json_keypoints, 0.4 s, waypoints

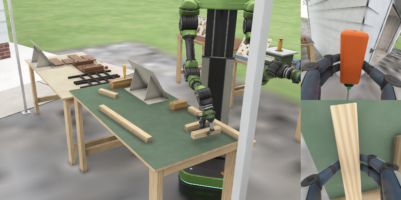R 624 -9 862, -7 -6 -100, -75 -65 9, 31, tips 0 -25 145, 12 23 146, -12 23 146. L 702 554 1274, -1 99 -11, 100 2 8, 35, tips 0 27 145, 12 -25 146, -12 -25 145. Base. Camera 2466 94 1815, -90 -22 -38, -24 97 0
{"right": {"points": [632.6, -1.1, 981.7, 643.5, 7.9, 859.9, 604.9, -25.4, 864.7], "thumb": [0.0, -25.2, 145.1], "index": [11.5, 23.2, 146.0], "middle": [-11.5, 23.2, 145.9]}, "left": {"points": [703.4, 435.0, 1286.6, 729.6, 554.8, 1275.7, 674.6, 553.7, 1271.3], "thumb": [0.0, 26.9, 144.9], "index": [11.5, -25.5, 145.9], "middle": [-11.5, -25.2, 145.5]}, "base": [0.0, 0.0, 0.000]}

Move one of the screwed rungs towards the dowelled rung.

{"right": {"points": [605.5, 53.2, 968.3, 617.6, 65.4, 848.1, 592.0, 39.4, 848.4], "thumb": [0.0, -15.2, 142.6], "index": [11.5, 14.8, 143.8], "middle": [-11.5, 14.0, 143.3]}, "left": {"points": [703.5, 434.0, 1286.9, 722.2, 553.7, 1275.5, 682.2, 552.9, 1272.3], "thumb": [0.0, -8.8, 128.2], "index": [11.5, 2.9, 135.7], "middle": [-11.5, 4.5, 132.6]}, "base": [-0.6, -0.1, 0.000]}
